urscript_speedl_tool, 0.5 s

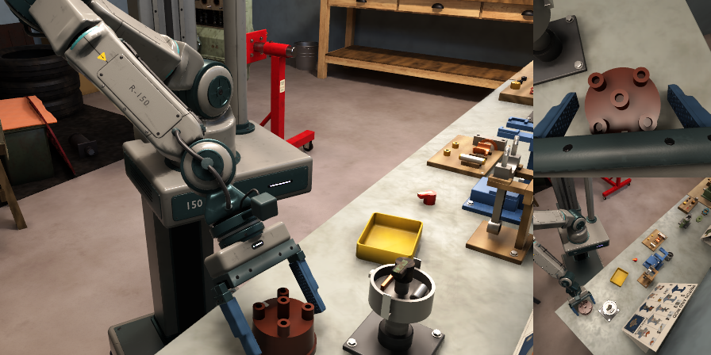R 24 454 527, 45 76 -46, -74 2 -67, 105. Camera 490, 0 42 91, 100 0 0

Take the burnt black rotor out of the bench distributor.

speedl(in_tool([0.084, -0.008, -0.089, 0.00, 0.00, -0.01]), a=5)
rq_move(12)
